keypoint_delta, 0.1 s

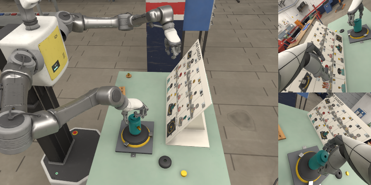R -56 765 686, -1 100 -2, 86 2 51, 66, tips 12 9 134, 26 91 135, 7 91 135, -11 45 67. L 149 655 1044, 0 100 0, -42 0 91, 15, tips 16 -29 122, 18 -72 124, 7 -47 80, -11 -44 71. Base. Camera 910, -3 66 75, 100 4 0

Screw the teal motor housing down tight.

R501499498524501482477499523t500501500i500500500m500500500r500498504 L501500501501501495497501503t500500500i500500500m500500500r500500500 B500500500
